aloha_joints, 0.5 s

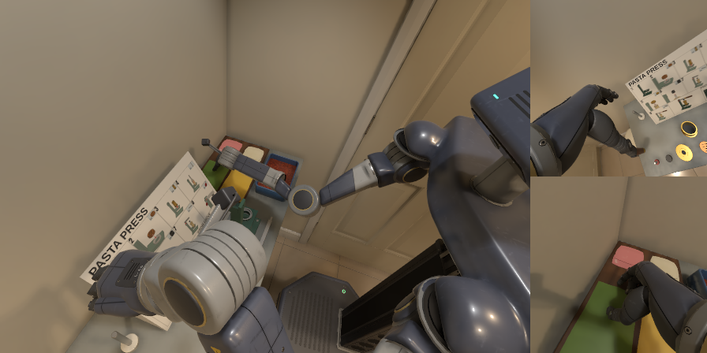R joints -22 61 67 45 -90 -55 97, 690 -323 812, 44 -2 -90, -6 -100 -1, 31, tips 15 15 124, 15 79 125, 6 43 74, -10 40 66, -22 39 60. L joints 50 95 -45 84 69 -103 25, 537 293 1186, 0 0 -100, -100 0 0, 96, tips 15 12 123, 21 -106 124, 4 -106 125, -13 -107 122, -28 -104 102. Torso joints 548. Base. Camera 387 378 1603, 8 -66 -74, -96 -26 12
[0.874, 1.660, -0.781, 1.470, 1.209, -1.799, 0.444, 1.00, 0.015, 0.012, 0.123, 0.021, -0.106, 0.124, 0.004, -0.106, 0.125, -0.013, -0.107, 0.122, -0.028, -0.104, 0.102, -0.392, 1.059, 1.174, 0.786, -1.571, -0.963, 1.695, 0.32, 0.015, 0.015, 0.124, 0.015, 0.079, 0.125, 0.006, 0.043, 0.074, -0.010, 0.040, 0.066, -0.022, 0.039, 0.060, 0.548, 0.000, 0.000, 0.000]

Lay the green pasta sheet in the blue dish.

[0.871, 1.660, -0.783, 1.466, 1.207, -1.798, 0.443, 1.00, 0.015, 0.012, 0.123, 0.021, -0.106, 0.124, 0.004, -0.106, 0.125, -0.013, -0.107, 0.122, -0.028, -0.104, 0.102, -0.378, 1.049, 1.166, 0.758, -1.575, -0.955, 1.722, 0.32, 0.015, 0.015, 0.125, 0.015, 0.078, 0.125, 0.006, 0.043, 0.073, -0.010, 0.040, 0.066, -0.021, 0.039, 0.060, 0.548, 0.000, 0.000, 0.000]
